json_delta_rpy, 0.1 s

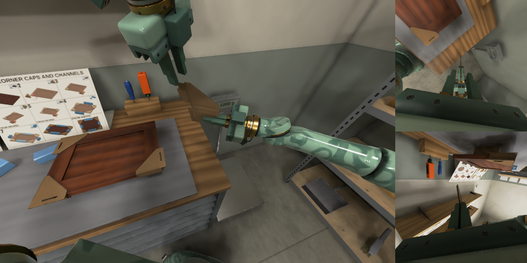R 495 57 216, 9 100 0, -92 8 -38, 2. L 437 121 375, 37 -5 -93, 87 -32 37, 24. Base. Head 12 45. Camera 160 17 490, 69 15 -71, 21 -98 0

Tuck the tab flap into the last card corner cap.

{"right": {"grip": 0.00}, "left": {"position": {"x": 2.4, "y": -0.2, "z": -6.0}, "rotation": {"roll": -1.4, "pitch": 0.3, "yaw": 3.2}}}
